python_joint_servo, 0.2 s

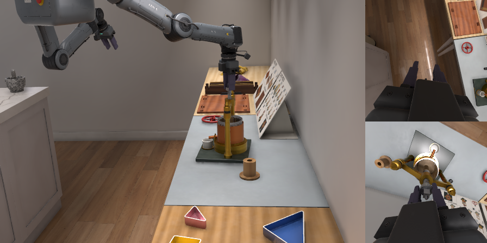R joints 48 16 -6 34 -64 -73 -104, 619 -329 320, 0 0 -100, 36 93 0, 31. L joints 8 3 16 115 3 -90 -2, 529 402 476, 52 17 -84, 30 -95 0, 40. Torso joints 729. Base. Camera -842 -1476 758, 67 67 -30, 69 -72 -5
right.servo_j([0.844, 0.275, -0.107, 0.593, -1.109, -1.283, -1.815])
right.gripper.move(0.031)
left.servo_j([0.137, 0.056, 0.285, 2.000, 0.054, -1.574, -0.033])
left.gripper.move(0.040)
torso.move(0.729)
base.move(0.000, 0.000, 0.000)

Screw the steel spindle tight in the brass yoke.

right.servo_j([0.803, 0.245, -0.010, 0.647, -1.023, -1.369, -1.475])
right.gripper.move(0.000)
left.servo_j([0.138, 0.056, 0.284, 1.999, 0.054, -1.573, -0.032])
